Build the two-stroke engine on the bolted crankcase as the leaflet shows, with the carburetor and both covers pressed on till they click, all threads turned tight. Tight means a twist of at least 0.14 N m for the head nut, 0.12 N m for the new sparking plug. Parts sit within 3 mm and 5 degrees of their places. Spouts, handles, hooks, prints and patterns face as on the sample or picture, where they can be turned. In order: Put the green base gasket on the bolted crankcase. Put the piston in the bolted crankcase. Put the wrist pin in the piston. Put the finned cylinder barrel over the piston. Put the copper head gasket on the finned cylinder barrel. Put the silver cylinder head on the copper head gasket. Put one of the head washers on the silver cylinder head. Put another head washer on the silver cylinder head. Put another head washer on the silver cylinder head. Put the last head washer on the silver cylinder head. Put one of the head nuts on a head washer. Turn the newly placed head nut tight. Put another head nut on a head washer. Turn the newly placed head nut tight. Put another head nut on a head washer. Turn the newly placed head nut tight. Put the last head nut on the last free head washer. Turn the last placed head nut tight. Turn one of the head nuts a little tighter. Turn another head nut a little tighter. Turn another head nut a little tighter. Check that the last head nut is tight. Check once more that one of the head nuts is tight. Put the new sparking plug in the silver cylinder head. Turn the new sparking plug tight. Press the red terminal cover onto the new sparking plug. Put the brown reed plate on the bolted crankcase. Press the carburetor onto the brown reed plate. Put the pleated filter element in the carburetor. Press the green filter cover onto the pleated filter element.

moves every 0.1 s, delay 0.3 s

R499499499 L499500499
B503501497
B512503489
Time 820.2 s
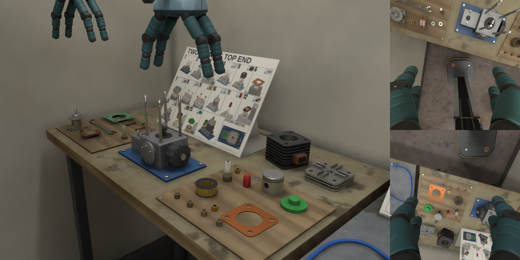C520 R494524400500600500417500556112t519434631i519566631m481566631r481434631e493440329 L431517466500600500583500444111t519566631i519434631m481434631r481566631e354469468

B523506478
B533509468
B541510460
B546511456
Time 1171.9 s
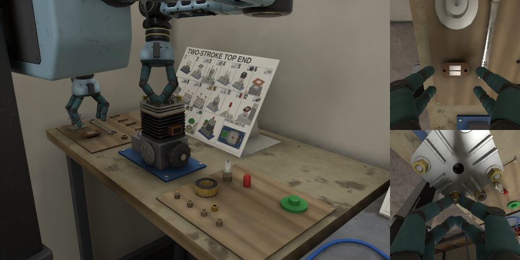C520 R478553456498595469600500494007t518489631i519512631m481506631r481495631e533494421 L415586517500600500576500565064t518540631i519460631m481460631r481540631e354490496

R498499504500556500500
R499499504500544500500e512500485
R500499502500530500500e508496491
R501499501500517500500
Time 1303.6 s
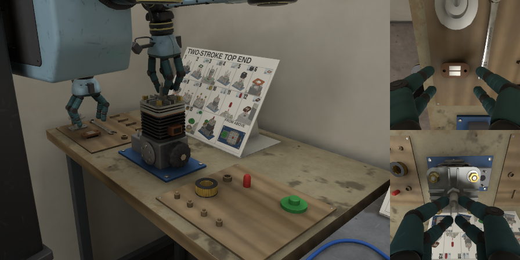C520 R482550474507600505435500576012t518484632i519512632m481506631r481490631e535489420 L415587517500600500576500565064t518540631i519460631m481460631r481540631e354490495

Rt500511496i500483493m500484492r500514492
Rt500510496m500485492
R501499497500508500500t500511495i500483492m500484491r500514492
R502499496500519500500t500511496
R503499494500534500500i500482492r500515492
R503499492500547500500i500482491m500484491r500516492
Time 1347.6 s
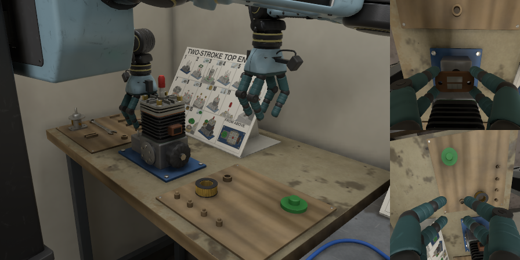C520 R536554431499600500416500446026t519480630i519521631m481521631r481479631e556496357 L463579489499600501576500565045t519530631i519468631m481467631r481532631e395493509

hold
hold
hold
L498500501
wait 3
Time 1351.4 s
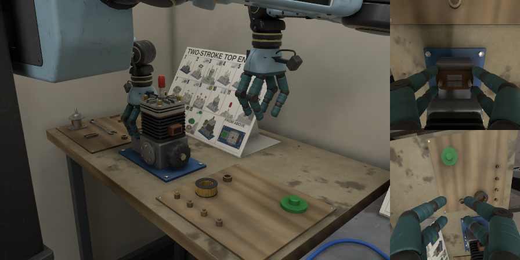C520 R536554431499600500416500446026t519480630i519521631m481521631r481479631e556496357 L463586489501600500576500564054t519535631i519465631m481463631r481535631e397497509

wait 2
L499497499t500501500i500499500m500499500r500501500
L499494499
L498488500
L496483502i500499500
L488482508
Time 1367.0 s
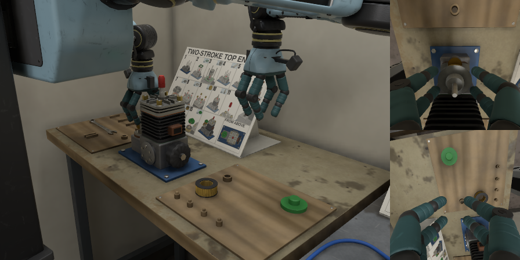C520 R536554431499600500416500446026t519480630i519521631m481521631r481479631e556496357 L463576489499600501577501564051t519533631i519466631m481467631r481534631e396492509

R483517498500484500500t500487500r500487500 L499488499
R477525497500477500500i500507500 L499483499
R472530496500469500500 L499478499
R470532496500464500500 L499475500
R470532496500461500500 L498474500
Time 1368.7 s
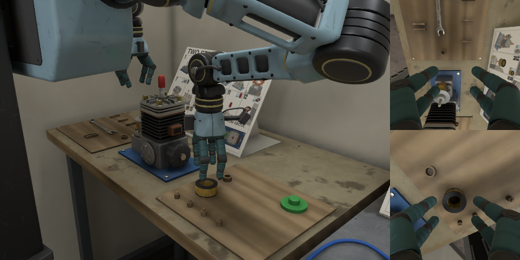C520 R507586428500600499518499402056t519464631i519536631m481536631r481464631e553512370 L453556520500600499577501564051t519534631i519466631m481467631r481534631e379485508

hold
L499499501
hold
L500500499500500500500
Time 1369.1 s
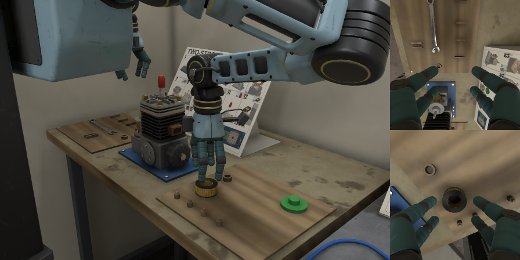C520 R507586427500600499518499402056t519464631i519536631m481536631r481464631e553512370 L448554533500600500577500564051t519534631i519466631m481467631r481534631e377485507

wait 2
R500504499500499500500
R499509499
R499517500
R499523500
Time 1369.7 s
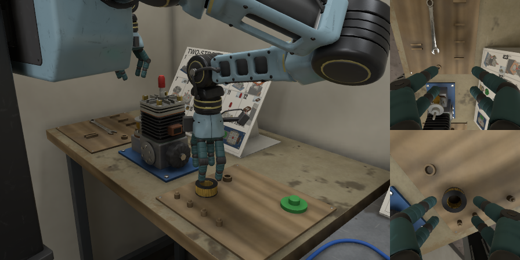C520 R507586427500600499518499402056t519464631i519536631m481536631r481464631e553512370 L448554534500600500577500564051t519534631i519466631m481467631r481534631e377485507

R500523500501500500500
R500519498
R500513499
R499509499
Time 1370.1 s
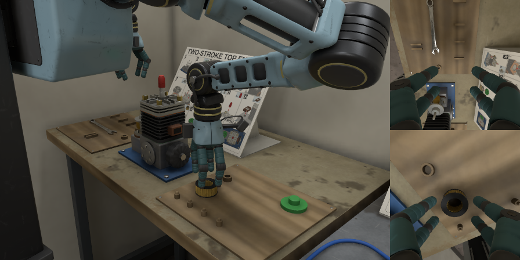C520 R506591428500600499519499402056t519464631i519536631m481536631r481464631e552514371 L448554534500600500577500564051t519534631i519466631m481467631r481534631e377485507

hold
hold
hold
hold
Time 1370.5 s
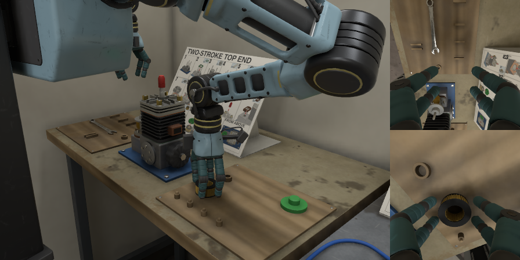C520 R506597428499600500519500402056t519464631i519536631m481536631r481464631e551516371 L448554534500600500577500564051t519534631i519466631m481467631r481534631e377485507

Rt500505500i500495500m500495500r500505500
hold
Rt500505500i500495500m500495500r500505500
Rt500505500i500495500m500495500r500505500
Rt500504500i500495500m500495500r500505500
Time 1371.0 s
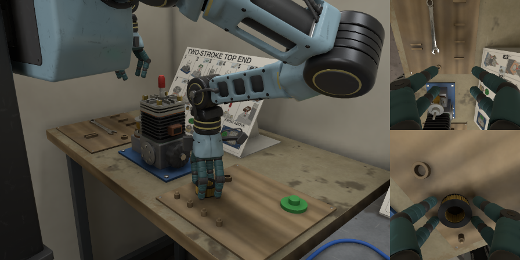C520 R506598428499600500519500402052t519466631i519534631m481534631r481466631e551516371 L448554534500600500577500564051t519534631i519466631m481467631r481534631e377485507

Rt500505500i500495500m500495500r500505500
Rt500504500i500495500m500495500r500505500
Rt500499500i500495500m500495500r500505500
Rt500499500i500501500m500501500r500505500
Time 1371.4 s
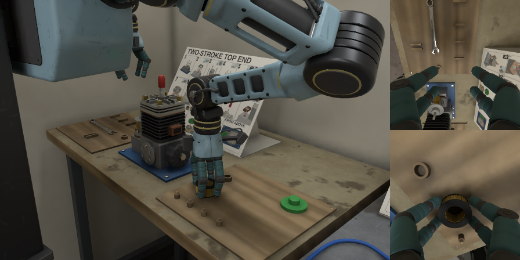C520 R506597428500600500519500402041t519472631i519529631m481528631r481472631e551516371 L448554534500600500577500564051t519534631i519466631m481467631r481534631e377485507

Rt500503499i500496499m500496499r500504499
Rt500508499i500491498m500490498r500510498
Ri500490498
Rm500490498r500509497
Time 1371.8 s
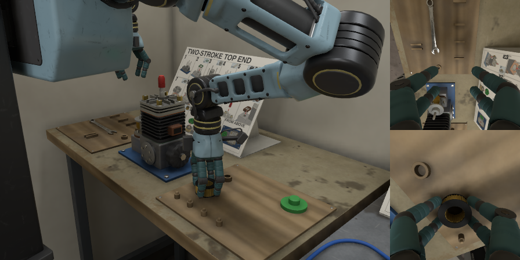C520 R506597428500600500519500402039t519472631i519527631m481527631r481475632e551516371 L448554534500600500577500564051t519534631i519466631m481467631r481534631e377485507

hold
hold
R500497499
R500493498
R498488496
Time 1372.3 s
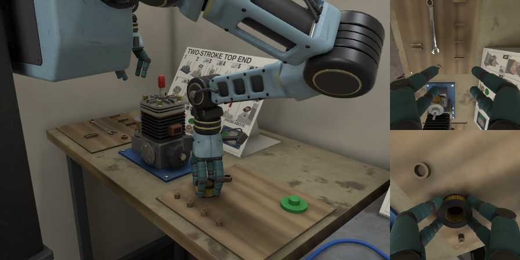C520 R506597428500600500519500402035t519474631i519526631m481526631r481476631e551516371 L448554534500600500577500564051t519534631i519466631m481467631r481534631e377485507

R492483493500498500500
R479479487500492500500
R466476482500484500500
R456475484500475500500
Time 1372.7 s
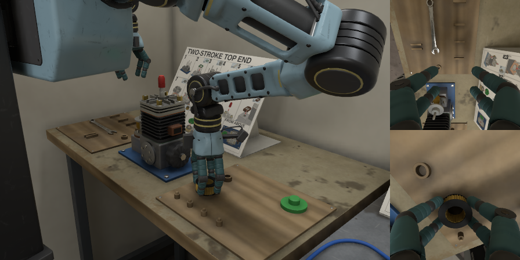C520 R506596427500600500519500402035t519475631i519526631m481526631r481476631e551515370 L448554534500600500577500564051t519534631i519466631m481467631r481534631e377485507

R451474489500468500500t499507498i500489497m500488497r500510497e496504532
R451475497499463500500i500487497m500487497r500512497 Le502497500
R454475503499461500500t500508498i500487496m500486496
R458476508499459500500
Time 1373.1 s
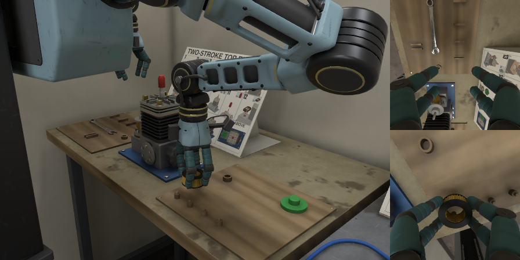C520 R497588423500600500534500406035t519475631i519526631m481526631r481476631e551515371 L448554534500600500577500564051t519534631i519466631m481467631r481534631e377485507

R461476511500458501500
R464476515500457501500
R466477517500457501500
R468477520500458500500
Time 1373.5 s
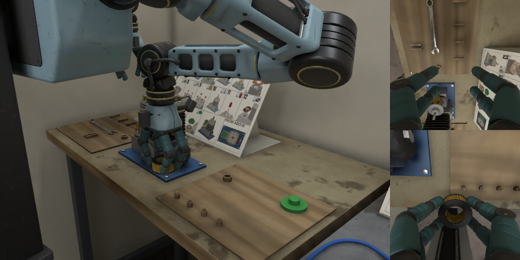C520 R481579423500600500572499430034t519475631i519525631m481525631r481476631e548517387 L448554534500600500577500564051t519534631i519466631m481467631r481534631e378484507

R470477523500458500500
R472476527500458500500
R473476529500458501500
R474475533500459501500
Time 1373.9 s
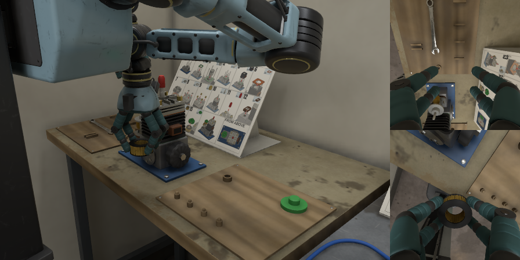C520 R469571429500600499597500475034t519475631i519525631m481525631r481476631e541514404 L448554534500600500577500564051t519534631i519466631m481467631r481534631e378484507

R475475538501460501500
R477474545501463501500
R480474552501467501500
R486476560500476501500
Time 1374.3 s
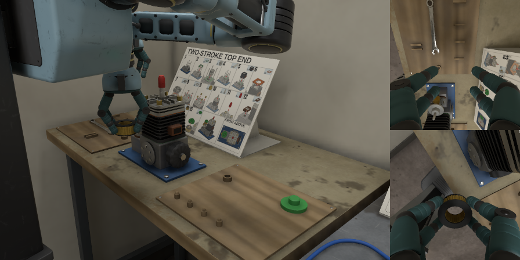C520 R459563439501600499597499524034t519475631i519525631m481525631r481476631e532508418 L448554534500600500577500564051t519534631i519466631m481467631r481534631e378484507

R493480566501484501500
R504490569
R515500568
R526513559
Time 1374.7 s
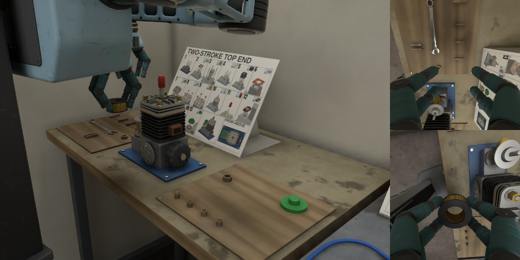C520 R452555457501600499580500560034t519475631i519525631m481525631r481476631e522501427 L448554534500600500577500564051t519534631i519466631m481467631r481534631e378484507

R532521547
R530523531
R524520517
R515513507
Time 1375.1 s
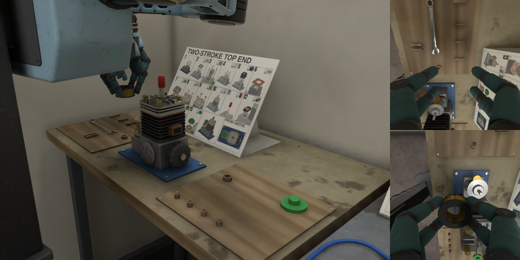C520 R455554480500600498575501566034t519475631i519525631m481525631r481476631e514498432 L448554534500600500577500564051t519534631i519466631m481467631r481534631e378484507

hold
hold
hold
hold
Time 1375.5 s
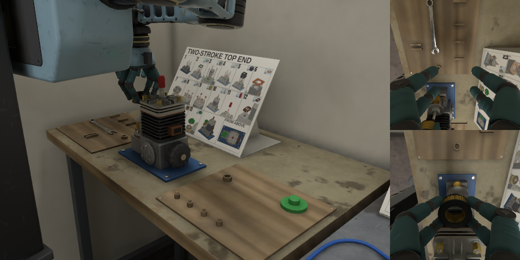C520 R463560489500600499576501566034t519475631i519525631m481525631r481476631e514500432 L448554534500600500577500564051t519534631i519466631m481467631r481534631e378484507

hold
hold
R501499498
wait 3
R501500498
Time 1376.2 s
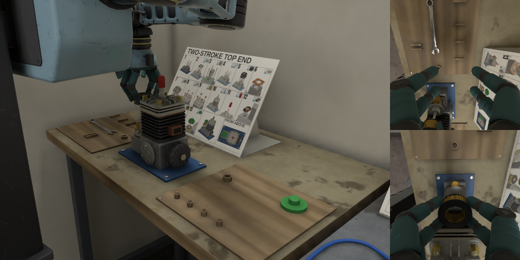C520 R464561489500600500576500565034t519475631i519525631m481525631r481476631e514500431 L448554534500600500577500564051t519534631i519466631m481467631r481534631e378484507

R501501498
R501503498
R500505498
R500506498
R500506498
R500506499
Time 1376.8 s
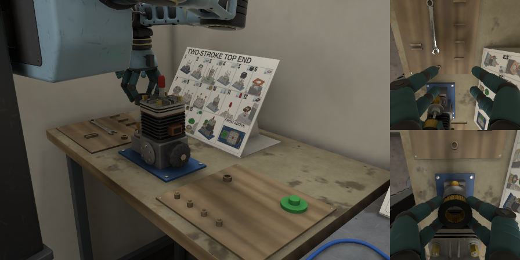C520 R464562489500600500576500565034t519475631i519525631m481525631r481476631e514500431 L448554534500600500577500564051t519534631i519466631m481467631r481534631e378484507

R500507499
R500507499
R500507498
R501506498
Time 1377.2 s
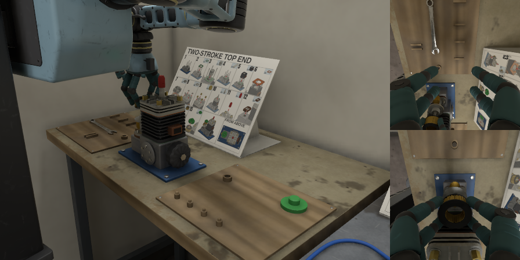C520 R464564489500600500576500565034t519475631i519525631m481525631r481476631e514501431 L448554534500600500577500564051t519534631i519466631m481467631r481534631e378484507

R501506498
R501506498
R500507498
R500507498
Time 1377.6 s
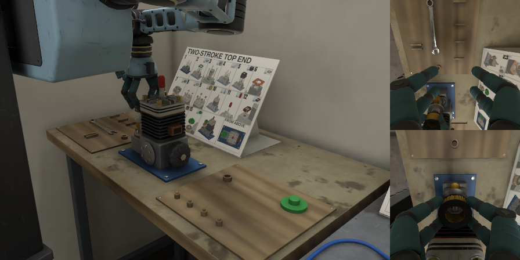C520 R464567489500600500576500565034t519475631i519525631m481525631r481476631e513502431 L448554534500600500577500564051t519534631i519466631m481467631r481534631e378484507

R500507499
R500506499501500501500
R500506498
R500506498
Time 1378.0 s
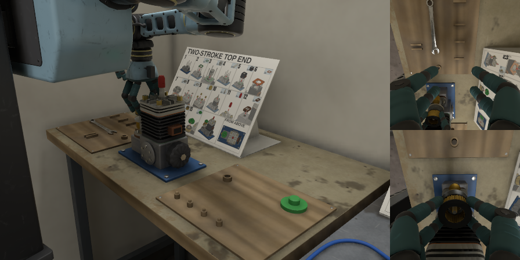C520 R464569489500600500576500565034t519475631i519525631m481525631r481476631e513503431 L448554534500600500577500564051t519534631i519466631m481467631r481534631e378484507

R500505498
R500504499
R500503498
R500503498t499508498i501488497m501488497r501512497
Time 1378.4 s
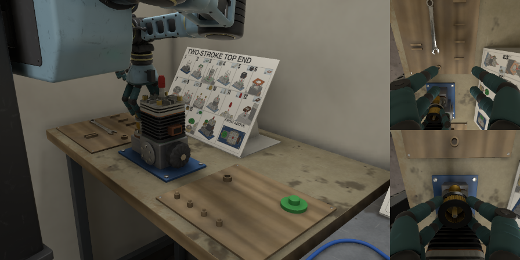C520 R464572489499600500576500565034t519475631i519525631m481525631r481476631e513504431 L448554534500600500577500564051t519534631i519466631m481467631r481534631e378484507

R501503498
R500499498
hold
hold
hold
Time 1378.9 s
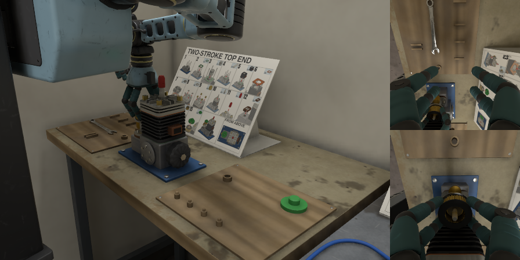C520 R464573489499600501576500565034t519475631i519525631m481525631r481476631e513505431 L448554534500600500577500564051t519534631i519466631m481467631r481534631e378484507

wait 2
Ri501489497m501489497r501511497
R501500499t500503499i500495499m500495499r500505499
Rt500499500i500501500m500501500r500499500
Rt500497500i500503500m500503500r500497500
Rt500496500i500504500m500504500r500496500
Rt500496500i500504500m500504500r500496500
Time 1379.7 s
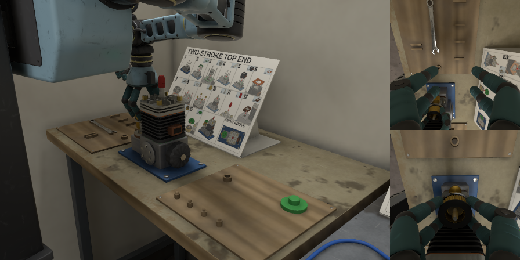C520 R464573489499600501576500565035t519474631i519525631m481526631r481476631e513505431 L448554534500600500577500564051t519534631i519466631m481467631r481534631e378484507

Rt500498500
R500499498t500499500r500497500
Rt500499500
Ri500501500m500501500r500498500
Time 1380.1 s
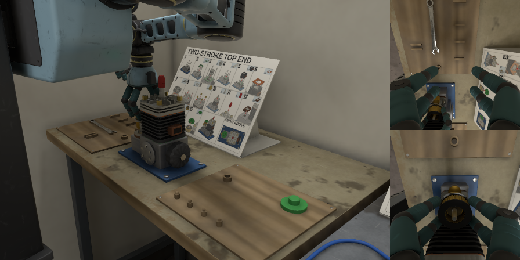C520 R464573489499600501576500565043t519470631i519529631m481529631r481472631e513505431 L448554534500600500577500564051t519534631i519466631m481467631r481534631e378484507

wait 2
R500496498t500493500i500507500m500507500r500493500
R500493498
R500487499
R500482499
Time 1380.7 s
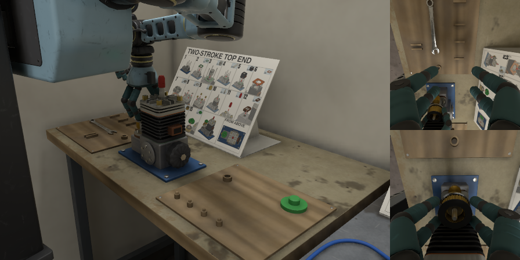C520 R464573489499600501576500565046t519469631i519531631m481531631r481469631e513505431 L448554534500600500577500564051t519534631i519466631m481467631r481534631e378484507

R501475498
R502469496
R507457492
R513446487
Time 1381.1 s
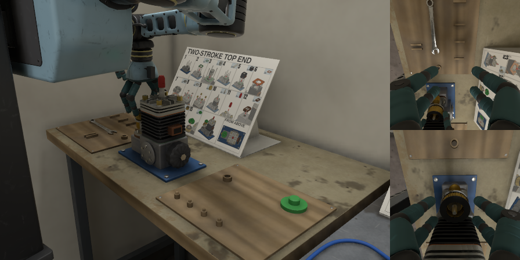C520 R464568489499600501576500565059t519462631i519537631m481537631r481463631e514503431 L448554534500600500577500564051t519534631i519466631m481467631r481534631e378484507

R521437481
R529434474
R538439466499500499500
R546449459
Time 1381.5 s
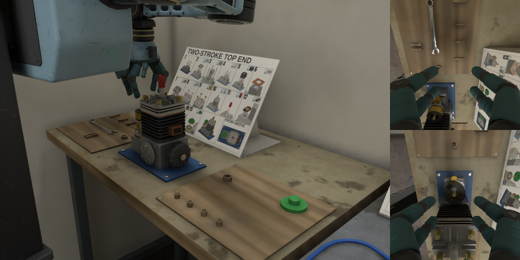C520 R466553487499600501576500565059t519462631i519537631m481537631r481462631e518497430 L448554534500600500577500564051t519534631i519466631m481467631r481534631e378484507

R553468453
R558486449
R559506448
R558522448
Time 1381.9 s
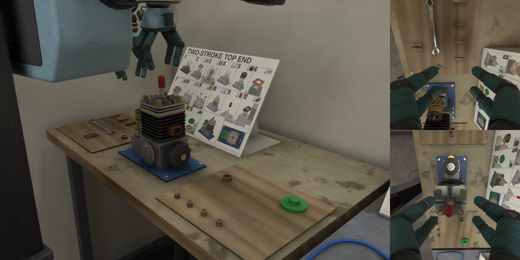C520 R480534476500600502576499565059t519462631i519537631m481537631r481462631e532488423 L448554534500600500577500564051t519534631i519466631m481467631r481534631e378484507

R555535450
R553543452
R550548454
R549551455
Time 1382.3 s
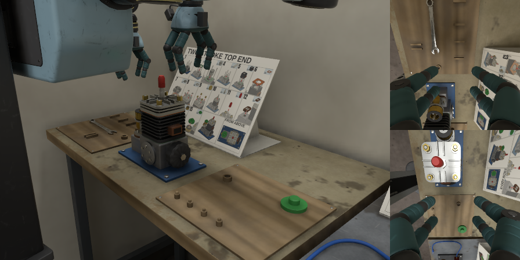C520 R500536459499600501576499565059t519462631i519537631m481538631r481462631e548489404 L448554534500600500577500564051t519534631i519466631m481467631r481534631e377484507

R547553456499500499500
R546554457
R545554458
R546553458
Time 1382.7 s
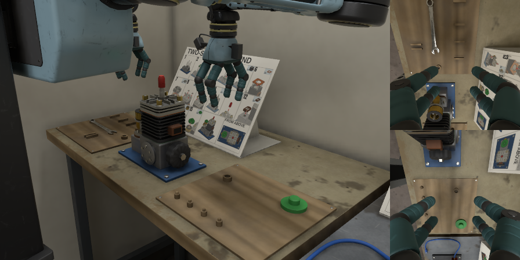C520 R517552444499600501576500565059t519462631i519537631m481538631r481462631e556495381 L448554534500600500577500564051t519534631i519466631m481467631r481534631e377484507

R547552458
R547549457
R546541458
R543533461
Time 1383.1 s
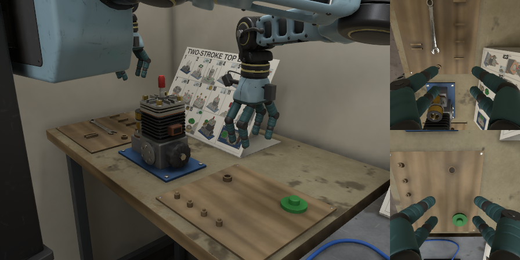C520 R533571430500600500576500565059t519462631i519537631m481538631r481462631e556498361 L448554534500600500577500564051t519534631i519466631m481467631r481534631e377484507

R534521469
R524511478
R513504487
hold
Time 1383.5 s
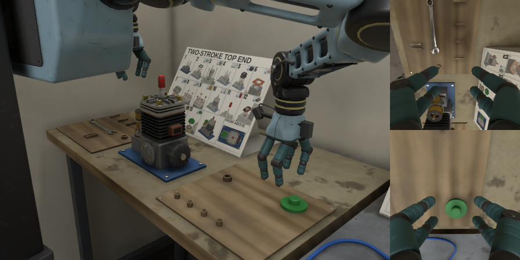C520 R549585417500600500576500565059t519462631i519537631m481538631r481462631e553498348 L448554534500600500577500564051t519534631i519466631m481467631r481534631e377484507

hold
hold
hold
hold
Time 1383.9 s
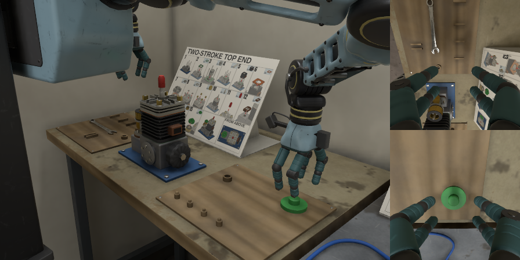C520 R554587413500600500576500565059t519462631i519537631m481538631r481462631e552497344 L448554534500600500577500564051t519534631i519466631m481467631r481534631e378484507

R498499501
hold
R498499501
hold
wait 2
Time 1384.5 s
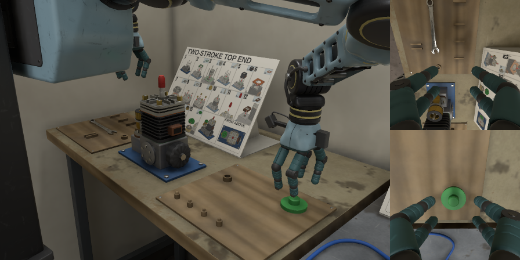C520 R554587413500600500576500565059t519462631i519537631m481538631r481462631e552497345 L448554534500600500577500564051t519534631i519466631m481467631r481534631e378484507

R498502498
R498505498
R498512498
R498517498
R499521498
R499522499
